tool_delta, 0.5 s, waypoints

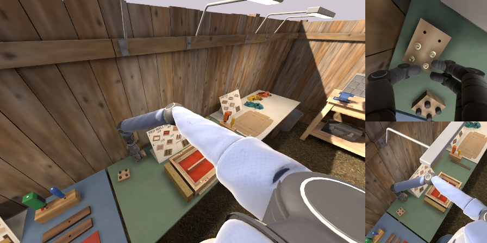R -402 896 658, 0 100 0, 88 0 -48, 18, tips 0 -21 158, 15 20 160, -15 20 160. Base. Camera 928, 0 60 80, 100 0 0

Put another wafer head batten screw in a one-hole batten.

R500500505500500500498t500503500i500498500m500498500
